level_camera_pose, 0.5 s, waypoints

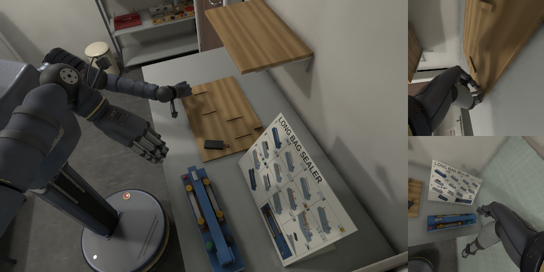R -192 493 347, 0 100 0, 95 0 -30, 96, tips 15 -12 123, 21 106 124, 4 106 125, -13 107 122, -28 104 102. L -183 908 956, -24 72 65, -94 0 -34, 6, tips 15 -31 124, 16 -60 126, 7 -44 66, -10 -41 58, -21 -39 53. Camera 931, -6 80 60, 100 8 0
R452623337500600500595500470096t500500500i500500500m500500500r500500500l500500500 L454727489476572565406500466006t500500500i500500500m500500500r500500500l500500500

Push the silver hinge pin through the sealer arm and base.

L454721489485591538406500465000t501492498i501508498m500499497r499499498l500499499
